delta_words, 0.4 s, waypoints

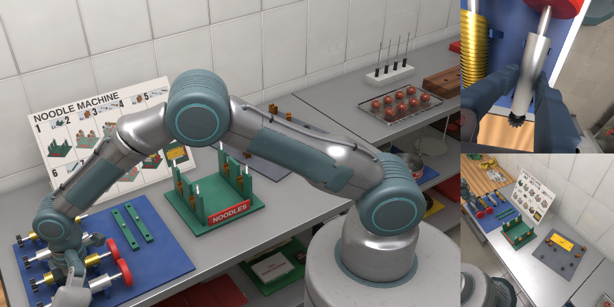R -378 887 726, 0 100 0, 50 0 -86, 31. Base. Camera 928, -3 57 82, 100 5 0

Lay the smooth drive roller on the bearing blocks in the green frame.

R right 16 up 55 away 17 tipaway 0 close 31 B500500500
